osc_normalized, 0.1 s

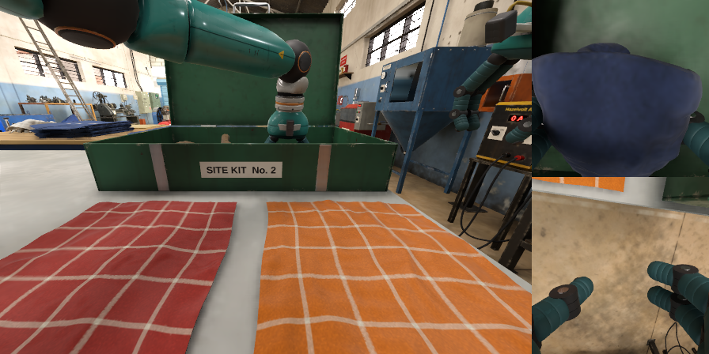R 480 -339 146, 18 1 -98, 97 18 18, 44, tips 0 -31 146, 12 30 146, -12 30 147. L 642 -47 23, 15 2 -99, 1 -100 -1, 66, tips 0 42 146, 12 -41 147, -12 -41 146. Base. Head 0 20. Camera 186 0 171, 94 0 -34, 0 -100 0

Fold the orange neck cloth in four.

[0.000, 0.000, 0.000, 0.000, 0.000, 0.000, 0.30, 0.000, 0.000, 0.000, 0.000, 0.000, 0.000, 0.000, 0.000, 0.000, 0.000, 0.000, 0.000, 0.000, 0.000, 0.000, -0.13, 0.000, 0.011, 0.000, 0.000, -0.010, 0.000, 0.000, -0.008, 0.000, 0.000, 0.000, 0.000, 0.000, 0.000]
